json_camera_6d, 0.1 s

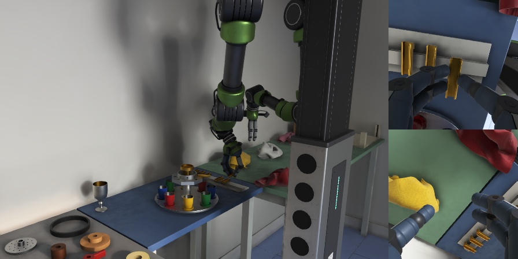R 289 34 1778, -1 98 21, -2 21 -98, 47, tips 0 -33 146, 12 31 147, -12 31 147. L 176 198 1614, 3 96 27, 79 14 -60, 10, tips 0 14 145, 12 -13 147, -12 -14 146. Base. Camera 1410, 1 -98 -21
{"right": {"position": [0.289, 0.034, 1.778], "rotation": [1.000, 0.015, -0.013, -0.016, 0.212, -0.977], "gripper": 0.047, "thumb": [0.000, -0.033, 0.146], "index": [0.012, 0.031, 0.147], "middle": [-0.012, 0.031, 0.147]}, "left": {"position": [0.176, 0.198, 1.614], "rotation": [0.617, -0.232, 0.752, 0.787, 0.144, -0.601], "gripper": 0.010, "thumb": [0.000, 0.014, 0.145], "index": [0.012, -0.013, 0.147], "middle": [-0.012, -0.014, 0.146]}, "base": [0.000, 0.000, 0.000]}

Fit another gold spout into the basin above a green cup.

{"right": {"position": [0.289, 0.035, 1.779], "rotation": [1.000, 0.014, -0.013, -0.016, 0.213, -0.977], "gripper": 0.047, "thumb": [0.000, -0.033, 0.146], "index": [0.012, 0.032, 0.147], "middle": [-0.012, 0.031, 0.147]}, "left": {"position": [0.163, 0.162, 1.589], "rotation": [0.496, -0.239, 0.834, 0.868, 0.112, -0.484], "gripper": 0.000, "thumb": [0.000, 0.003, 0.140], "index": [0.012, -0.003, 0.143], "middle": [-0.012, -0.006, 0.144]}, "base": [0.000, 0.000, 0.000]}
